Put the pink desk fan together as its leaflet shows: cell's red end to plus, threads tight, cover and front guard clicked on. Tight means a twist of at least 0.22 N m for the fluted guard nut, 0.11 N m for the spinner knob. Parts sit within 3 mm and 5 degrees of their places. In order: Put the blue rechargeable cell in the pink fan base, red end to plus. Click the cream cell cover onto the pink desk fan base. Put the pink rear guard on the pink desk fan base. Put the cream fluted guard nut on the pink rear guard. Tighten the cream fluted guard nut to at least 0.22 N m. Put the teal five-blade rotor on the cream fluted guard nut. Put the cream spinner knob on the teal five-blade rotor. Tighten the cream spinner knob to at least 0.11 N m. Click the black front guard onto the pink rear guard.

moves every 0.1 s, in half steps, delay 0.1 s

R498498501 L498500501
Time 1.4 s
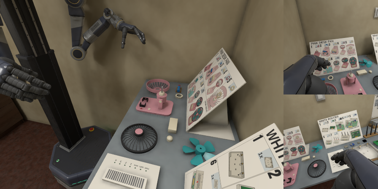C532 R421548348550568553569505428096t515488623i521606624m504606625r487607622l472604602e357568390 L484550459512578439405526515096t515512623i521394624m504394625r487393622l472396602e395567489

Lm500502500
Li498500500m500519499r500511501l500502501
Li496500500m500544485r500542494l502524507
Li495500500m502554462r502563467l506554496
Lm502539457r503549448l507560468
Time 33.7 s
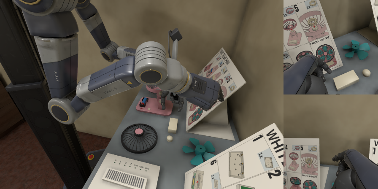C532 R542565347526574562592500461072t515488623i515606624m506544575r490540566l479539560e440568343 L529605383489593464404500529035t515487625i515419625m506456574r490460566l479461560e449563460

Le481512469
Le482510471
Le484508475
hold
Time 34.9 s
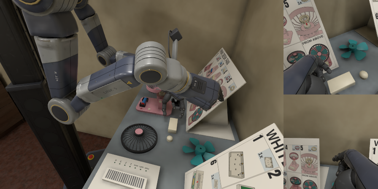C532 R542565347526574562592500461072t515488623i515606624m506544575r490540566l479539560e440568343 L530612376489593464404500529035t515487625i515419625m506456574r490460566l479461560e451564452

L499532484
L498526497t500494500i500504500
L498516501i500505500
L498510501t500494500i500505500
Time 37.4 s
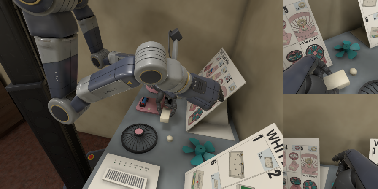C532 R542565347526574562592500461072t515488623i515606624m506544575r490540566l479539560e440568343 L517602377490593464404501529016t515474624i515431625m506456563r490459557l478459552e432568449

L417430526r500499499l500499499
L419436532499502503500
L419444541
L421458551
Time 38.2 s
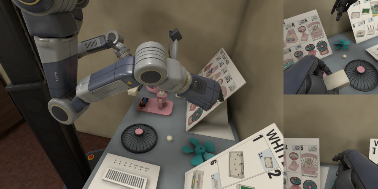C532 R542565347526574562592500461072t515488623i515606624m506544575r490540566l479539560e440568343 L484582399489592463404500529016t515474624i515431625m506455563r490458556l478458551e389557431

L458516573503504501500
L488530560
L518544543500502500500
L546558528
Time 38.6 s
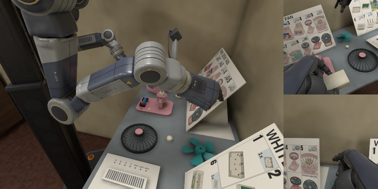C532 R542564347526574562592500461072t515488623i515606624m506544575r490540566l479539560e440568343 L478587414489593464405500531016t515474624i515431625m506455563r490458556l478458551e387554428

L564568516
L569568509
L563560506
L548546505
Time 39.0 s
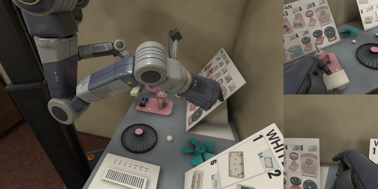C532 R542565347526574562592500461072t515488623i515606624m506544575r490540566l479539560e440568343 L492601417488593464405500531016t515474624i515431625m506455563r490458556l478458551e400562433

L530530503
L514516500
hold
hold
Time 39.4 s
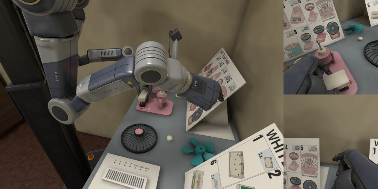C532 R542565347526574562592500461072t515488623i515606624m506544575r490540566l479539560e440568343 L498607417488593464405500531016t515474624i515431625m506455563r490458556l478458551e404564435

L498500501
L498506501
L498512501500502500500
L498518501
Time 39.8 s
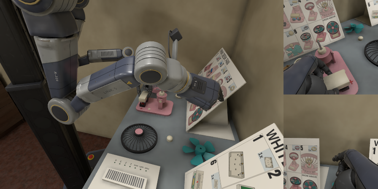C532 R542565347526574562592500461072t515488623i515606624m506544575r490540566l479539560e440568343 L498609417488593464405500531016t515474624i515431625m506455563r490458556l478458551e404564435

L498520501
L498520501
L498518501
L498514501
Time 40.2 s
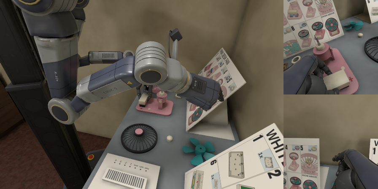C532 R542565347526574562592500461072t515488623i515606624m506544575r490540566l479539560e440568343 L498613418488593464405500532016t515474624i515431625m506455563r490458556l478458551e404564435

L497510499
L497508499
hold
L498502501
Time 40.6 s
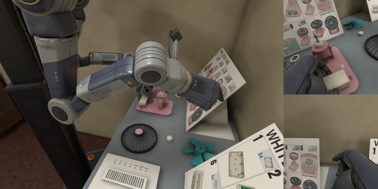C532 R542565347526574562592500461072t515488623i515606624m506544575r490540566l479539560e440568343 L498615418488593464405500532016t515474624i515431625m506455563r490458556l478458551e404564435

L498500501
hold
hold
L498506501
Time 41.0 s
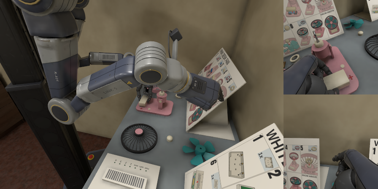C532 R542565347526574562592500461072t515488623i515606624m506544575r490540566l479539560e440568343 L498615418488593464405500532016t515474624i515431625m506455563r490458556l478458551e404564435

L498514501
L499516503
L499520503
hold
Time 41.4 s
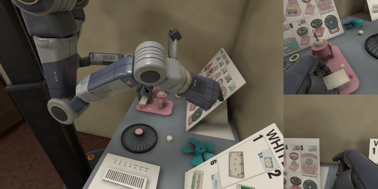C532 R542564347526574562592500461072t515488623i515606624m506544575r490540566l479539560e440567343 L498617418489593464405501532017t517475624i516431625m506455563r490458556l478458551e405564435

L499518503501500502500
hold
hold
L497504499t501478494i502521494
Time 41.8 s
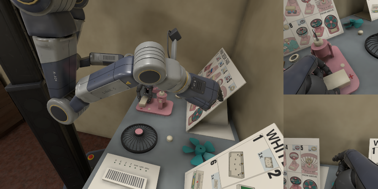C532 R542564347526574562592500461072t515488623i515606624m506544575r490540566l479539560e440568343 L498617418488593464405501532017t517475624i516432625m506455563r490458556l478458551e405564436

L497496499t499500500i500500501
L497496499t500502500i500499500
L497496499t501502500i501498500
Lt501503499i500497499
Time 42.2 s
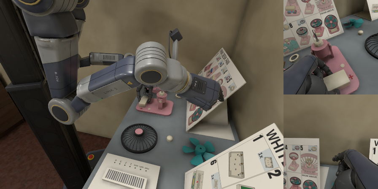C532 R542565347526574562592500461072t515488623i515606624m506544575r490540566l479539560e440568343 L498616418488593464405500532021t516478624i516429625m506455563r490458556l478458551e405564435

Lt500509500i500493500m500501503r500501502l500501501
Lt499507500i499493500m500501506r500503503l501503503
Lt498503500i499497500m500500506r500501506l500501504
L498494501m500500506r500501504l500501503
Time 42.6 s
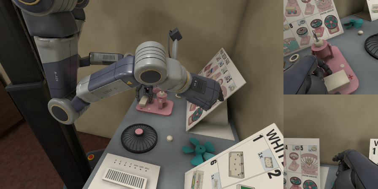C532 R542565347526574562592500461072t515488623i515606624m506544575r490540566l479539560e440568343 L498616418488593464405500532031t516485624i515422625m506456568r490460559l478460554e405564435

L498486504i500501500m500500506r500500503l501501505
L497478514500496500500r500500502
L497472525498490501500t500497500i500503500r500500504l501500504
L496468547496482500500t500489500i500510500m500500501
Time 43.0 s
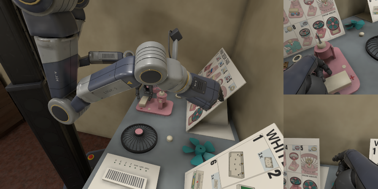C532 R542565347526574562592500461072t515488623i515606624m506544575r490540566l479539560e440568343 L498612421489592464404500528029t515484624i515424625m506456574r490460564l479461559e404564435

L496468569494476501500t501491499i501508499m500500499l500500501
L493472587494470501500t500499500i500501500m500500501r500500501
L492476597493464500500t500498500i500502500m500500501e509498473
L491476600493462500500i499502501m500500501
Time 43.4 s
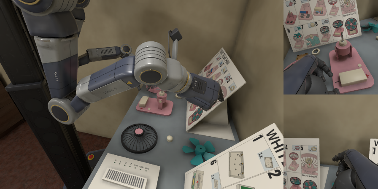C532 R542565347526574562592500461072t515488623i515606624m506544575r490540566l479539560e440568343 L498605438498590457400500506019t515477624i515429625m506457574r490460566l479461560e404563430

L493476599493464500500
L495480590493468500500t500489498i501511498m500500499r500500499l500500499
L494484577494472499500t500499501i500501500m499500500r500499500l501500500
L494488555496480500500t500501501m499500500r500500501
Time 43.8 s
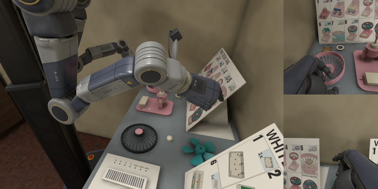C532 R542565347526574562592500461072t515488623i515606624m506544575r490540566l479539560e440568343 L497601458509588454402500481008t515469623i516437625m506457574r490460565l479461559e409564428

L496490535497488499500m500500501r500500501
L497496518500492500500
hold
hold
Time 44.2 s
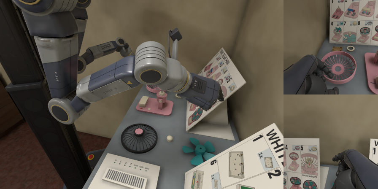C532 R542565347526574562592500461072t515488623i515606624m506544575r490540566l479539560e440568343 L497600463512587453403500474013t515473625i515433626m506457575r490460566l479461560e410565429

L499498498
hold
L505504492
L509514485
L517524471
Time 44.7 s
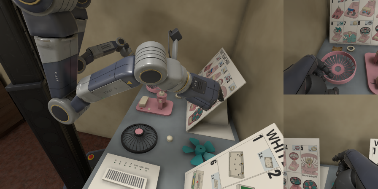C532 R542565347526574562592500461072t515488623i515606624m506544575r490540566l479539560e440568343 L498601462512588453403500475013t515473625i515433626m506457575r490460566l479461560e410565429

L523534462
L522538463
L517538471499502498500
L511532484
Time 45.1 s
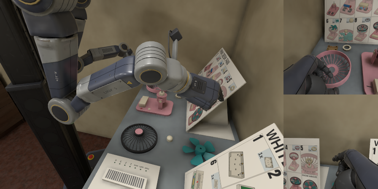C532 R542565347526574562592500461072t515488623i515606624m506544575r490540566l479539560e440568343 L503608454512587453403500475014t515473625i515433626m506457575r490460566l479461560e408564429

L503526493t500495500i500504500
L499520498t500493500i500506500
L497514499i500506500
Lt500495500i501506500
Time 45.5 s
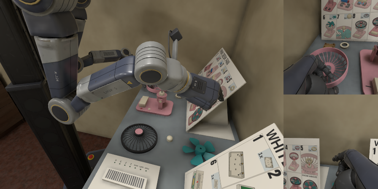C532 R542565347526574562592500461072t515488623i515606624m506544575r490540566l479539560e440568343 L504614453512587453403500476006t515468625i515437626m506457575r490460566l479461560e408564430

Lt500495500i501506500
Lt500495500i501506500
Lt499495500i500506500
Lt499495500i500506500
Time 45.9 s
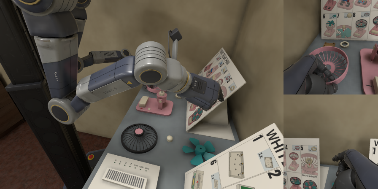C532 R542565347526574562592500461072t515488623i515606624m506544575r490540566l479539560e440568343 L504614453512587453403500476000t515463625i516444626m506457575r490460566l479461560e408564430

Lt500496498i501505498m500500499
Lt502486494i503515494m500500497r500500498l500500498
Lt503476489i505524489r500500497l500500497
Lt503473487i505527486m500500497r500500497
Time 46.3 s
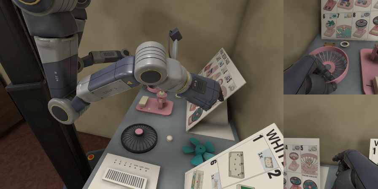C532 R542565347526574562592500461072t515488623i515606624m506544575r490540566l479539560e440568343 L504614453512587453403500476000t515460624i517447626m506456573r490460565l479461559e408564430

Lm500500497r500500497l501500497
Lm500500497r500500497
Lt505474488m500500497r500500497l500500498
L499492498m500500497r500500497l500500498
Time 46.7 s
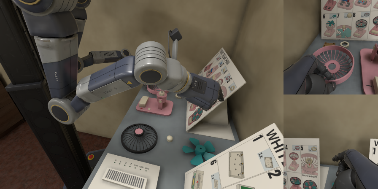C532 R542565347526574562592500461072t515488623i515606624m506544575r490540566l479539560e440568343 L504614453512587453403500476000t514459624i517448625m506456569r490460561l480461555e408564430

L499484498
L499468494m500500497r500499497l500499498
L497450488
L497430476501502497500m500500497
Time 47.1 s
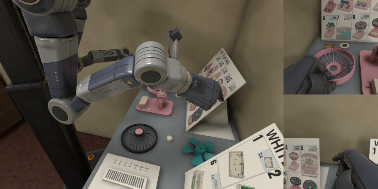C532 R542565347526574562592500461072t515488623i515606624m506544575r490540566l479539560e440568343 L504609452512587453403500476000t514459624i517448625m506456566r490460558l479460553e407564429

L498414466501504494500m500499498r499499499l500499499
L498406459500504493500
L498406452499504494500
L497418443499504494500r500499499l500499499
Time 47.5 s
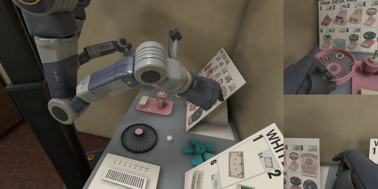C532 R542565347526574562592500461072t515488623i515606624m506544575r490540566l479539560e440568343 L504590444515587453403504478000t514459624i517448625m506455563r490459557l478459552e403563429

L495434432500504493500
L496456418500504493500
L496474406499504494500e466484495
L497488408499504494500
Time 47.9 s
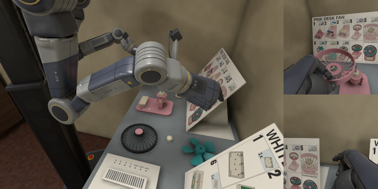C532 R542565347526574562592500461072t515488623i515606624m506544575r490540566l479539560e440568343 L503578428517586453402509481000t514459624i517448625m506455563r490458556l478458551e397560428

L497494419499504494500
L497498438
L497500462
L498500482501500497500
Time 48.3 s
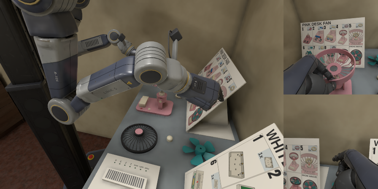C532 R542565347526574562592500461072t515488623i515606624m506544575r490540566l479539560e440568343 L503577412518586452402511483000t514459624i517448625m506455563r490458556l478458551e393558429

L499500494
Lt506474488r500499500
hold
hold
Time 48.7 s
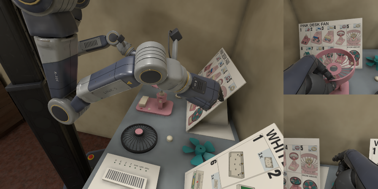C532 R542565347526574562592500461072t515488623i515606624m506544575r490540566l479539560e440568343 L503577410519586452402512483000t514459624i517448625m506455563r490458556l478458551e393558429

L496504505497500499500
L496510509
L497522511497500499500
L497532511497500499500
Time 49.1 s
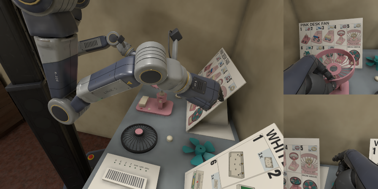C532 R542565347526574562592500461072t515488623i515606624m506544575r490540566l479539560e440568343 L503579411519585451402512483000t515459624i517448625m506455563r490457556l478458551e392557428

L497536507
L497536502
L498530501
L498520501
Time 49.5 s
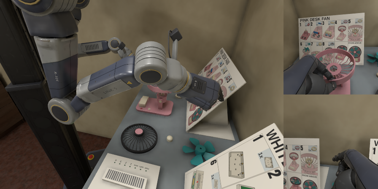C532 R542565347526574562592500461072t515488623i515606624m506544575r490540566l479539560e440568343 L503587413519584450402512482000t515459624i517448625m506455563r490457556l478458551e390557428

L498512501
L497510499
L497508499
L498506501
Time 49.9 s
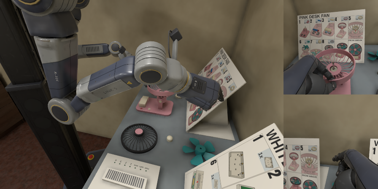C532 R542565347526574562592500461072t515488623i515606624m506544575r490540566l479539560e440568343 L503590413519584450402512482000t515459624i517448625m506455563r490457556l478458551e390557429

L498506501t507475488
hold
hold
hold
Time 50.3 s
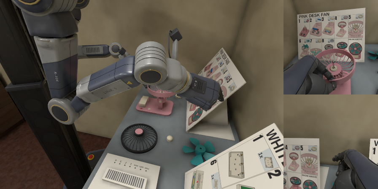C532 R542565347526574562592500461072t515488623i515606624m506544575r490540566l479539560e440568343 L503591413519584450402512482000t515459624i517448625m506455563r490457556l478458551e390557429

L497504499
L497508499t505480492i504520491
L498510501t502493498i501507498
L498508501t500501500i500499500
L500504500t500502500i500499500
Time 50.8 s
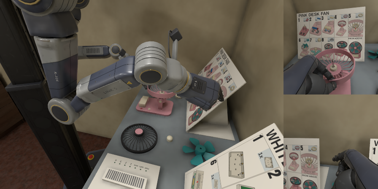C532 R542565347526574562592500461072t515488623i515606624m506544575r490540566l479539560e440568343 L503593413519584450402512482000t515459624i516446626m506455563r490457556l478458551e390557429

Lt501503500i500498500
L497500499t501504500i500497500
Lt501512500i499487499m500500502r500501502l500502504
Lt500510500i499489499m500501507r500502506l500501503
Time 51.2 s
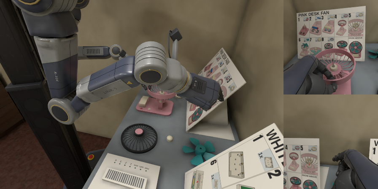C532 R542565347526574562592500461072t515488623i515606624m506544575r490540566l479539560e440568343 L503593412519584450402512482000t515464624i516444626m506455563r490457556l478458551e390556429

Lm500501505r500501504l501502506
Ll501500503
R499498506500498500500t500508502i500492502 L498496501m500501504r500500502l500500503
R500498514498494501500t500512501i500489501 L498488501l500500502
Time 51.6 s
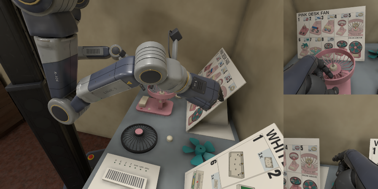C532 R542565347526574562592500461071t515488623i515605624m506544575r490540566l479539560e441568343 L503593412519584450402512482012t515472624i515434625m506456569r490459561l479460556e390556429

R503498527494488501500t500511501i500488501 L498480504r500500502
R505498542492482503500t500511500i500488500 L493470507500496500500m500499502r500500502
R509498556489476502500t500511500i500488500 L480466522498492501500t500509500i500491500r500500502l501500501
R509498567488470503500t500511500i500495500 L467466537497486502500m500499502r500500502
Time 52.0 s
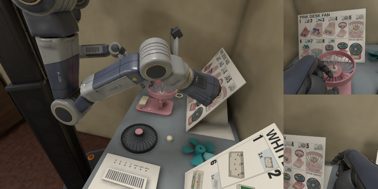C532 R543565354518577561596500472048t515503625i515588626m506544575r490540566l479539560e446568342 L502588414520584450403512481013t515473624i515433625m506457573r490459564l478460558e388555427

R510496576485468502500t500504500i500495500 L456472554497480502500
R511496578485466502500t500503500 L448482572498474504500r500501501e457454461
R510496576487466501500t500502500i500495500m500500499 L454488585496470505500r500501501l500501501e470460462
R510498576486466500500t501514498i501486498m500500497r500500497l500500498 L468494593496466505500e490480473
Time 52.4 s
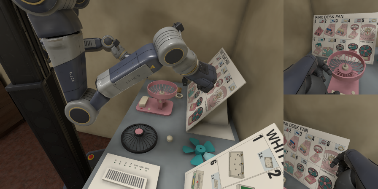C532 R545564370501584554600501496037t515511625i515581626m506544575r490540566l479539560e457568342 L492583427527584452407509464026t515481624i515424625m506456574r490459566l479460559e380546420

R509498579485466498500t500502500i500497500m500499500r500500499l501500500 L488496597496466505500e514504482
R509498579486468497500t499498500i499505500m500500501r500500501 L505498598495468503500e539526487
R511498578486468497500l500500501 L523500587495468503500e555540494
R510498576485466495500t500497500 L543502565495466503500
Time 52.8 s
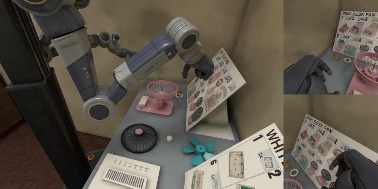C532 R547565387490589544598500522032t515514624i515579625m506543574r490540566l479539560e469566344 L492582449536583457419505442026t515482624i515424625m506456575r490460566l479461560e387551417

R508504573487466494500 L557500538495468503500
R506514570487468494500 L560500512497474502500
R504524563489468493500 L553498498497478499500
R504536556488466491500 L540498492497484499500
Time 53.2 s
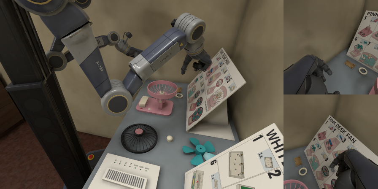C532 R550567403484594530589501546035t515513624i515581625m506544574r490540566l479539560e478562347 L505583456543582462434500425026t515482624i515424625m506456575r490460566l479461560e398558420

R504546552489466490500 L524496492500492500500
R503554550489468490500 L508498495
R504558547491468489500
R503560546491466489500
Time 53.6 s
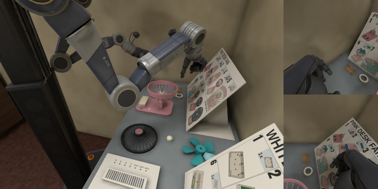C532 R551578414484597517574501567035t515513624i515581625m506544574r490540566l479539560e482561350 L509582455545582464438500422026t515482624i515424625m506456575r490460566l479461560e400559421

R503558546493466488500
R503560546492468486500
R503560546492468486500
R501558544494468487500
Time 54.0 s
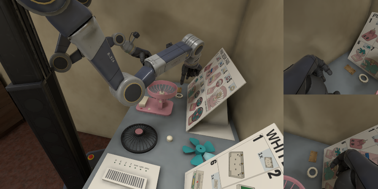C532 R552592424489599506554501584035t515513624i515581625m506544574r490540566l479539560e486558353 L509582454545582464438500422026t515482624i515424625m506456575r490460566l479461560e400559421

R502554541496470486500
R501548535497474488500
R500536526498480489500
R500522519499486494500
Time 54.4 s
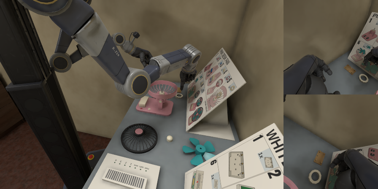C532 R553604432497600500535500594035t515513624i515581625m506544574r490540566l479539560e489555357 L509582455545582464438500422026t515482624i515424625m506456575r490460566l479461560e400559421

R499512510500492496500
hold
hold
R497498499
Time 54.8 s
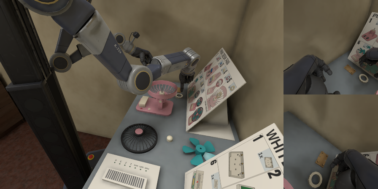C532 R553606434500600500530500595035t515513624i515581625m506544574r490540566l479539560e490554358 L509582455545582464438500422026t515482624i515424625m506456575r490460566l479461560e400559421

hold
R497504499
R494512499
R491524501
R489536502501500502500
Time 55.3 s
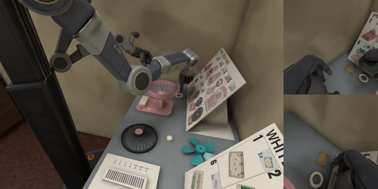C532 R553608434500600500530500595035t515513624i515581625m506544574r490540566l479539560e489555358 L509582455545582464438500422026t515482624i515424625m506456575r490460566l479461560e400559421

R489540502
R491538501
R493534500
R497526499
